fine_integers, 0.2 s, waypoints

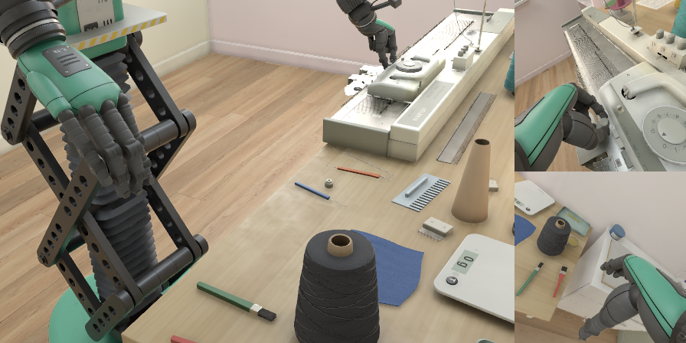R 421 -308 287, 0 0 -100, 100 0 0, 96, tips 15 -12 123, 21 106 124, 4 106 125, -13 107 122, -28 104 102. L 277 716 73, 26 0 -97, 3 -100 1, 3, tips 14 -33 124, 20 -57 126, 7 -44 66, -10 -40 59, -21 -40 53. Camera 897 -634 586, -54 68 -50, 79 61 -4
42087,-30769,28744,22221,22206,-7,9600,1496,-1204,12306,2111,10564,12424,395,10632,12533,-1254,10667,12163,-2814,10435,10223,27690,71584,7259,31137,552,4068,273,1408,-3297,12379,2029,-5709,12555,678,-4432,6619,-976,-4049,5886,-2144,-4042,5340

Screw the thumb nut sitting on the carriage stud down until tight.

42095,-30804,28760,22229,22208,-14,9600,1492,-1200,12307,2112,10562,12425,393,10631,12533,-1256,10666,12164,-2816,10434,10224,27902,71681,7327,31096,2,4060,0,1808,-5697,11479,2029,-3309,11355,678,-4432,6319,-981,-4123,5749,-2128,-4086,5204
